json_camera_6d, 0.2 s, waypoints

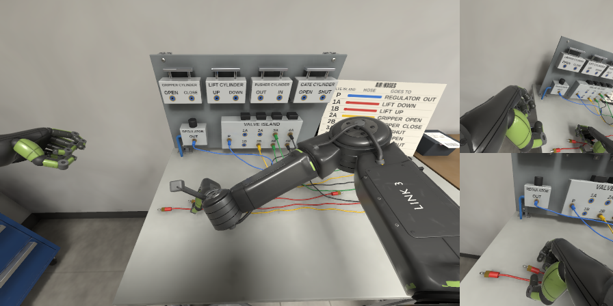R -110 155 529, -51 59 63, 17 -64 75, 15, tips 17 26 107, 17 68 108, 6 44 74, -10 41 66, -22 39 59. L -355 4 392, 77 37 52, 19 64 -74, 15, tips 17 -25 106, 17 -68 108, 7 -43 74, -10 -40 66, -21 -39 60. Base. Camera 1342, 0 -76 -65
{"right": {"position": [-0.110, 0.155, 0.529], "rotation": [-0.845, -0.484, -0.230, 0.167, -0.645, 0.746], "gripper": 0.015, "thumb": [0.017, 0.026, 0.107], "index": [0.017, 0.068, 0.108], "middle": [0.006, 0.044, 0.074], "ring": [-0.010, 0.041, 0.066], "little": [-0.022, 0.039, 0.059]}, "left": {"position": [-0.355, 0.004, 0.392], "rotation": [0.604, -0.675, -0.424, 0.192, 0.639, -0.745], "gripper": 0.015, "thumb": [0.017, -0.025, 0.106], "index": [0.017, -0.068, 0.108], "middle": [0.007, -0.043, 0.074], "ring": [-0.010, -0.040, 0.066], "little": [-0.021, -0.039, 0.060]}, "base": [0.000, 0.000, 0.000]}

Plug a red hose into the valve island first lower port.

{"right": {"position": [-0.109, 0.157, 0.532], "rotation": [-0.844, -0.481, -0.236, 0.161, -0.647, 0.745], "gripper": 0.015, "thumb": [0.016, 0.024, 0.107], "index": [0.017, 0.069, 0.108], "middle": [0.006, 0.044, 0.074], "ring": [-0.010, 0.041, 0.065], "little": [-0.021, 0.039, 0.059]}, "left": {"position": [-0.356, 0.004, 0.391], "rotation": [0.603, -0.674, -0.427, 0.190, 0.641, -0.743], "gripper": 0.016, "thumb": [0.017, -0.025, 0.106], "index": [0.017, -0.069, 0.108], "middle": [0.007, -0.043, 0.074], "ring": [-0.010, -0.040, 0.065], "little": [-0.021, -0.039, 0.060]}, "base": [0.000, 0.001, 0.000]}
